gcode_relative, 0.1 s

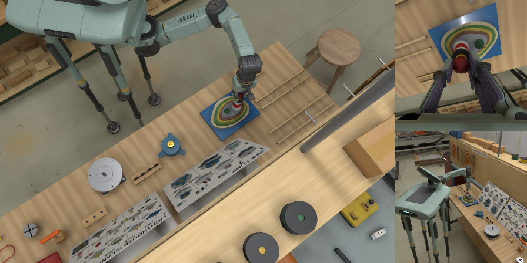R 684 -214 204, 0 0 -100, -89 -45 0, 28. Base. Camera 594 -808 1412, -4 31 -95, 98 17 1

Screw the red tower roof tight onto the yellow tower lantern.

G91 G1 X0.1 Y0.9 Z-0.1 A-0.1 B0.0 C-11.9 S17.9
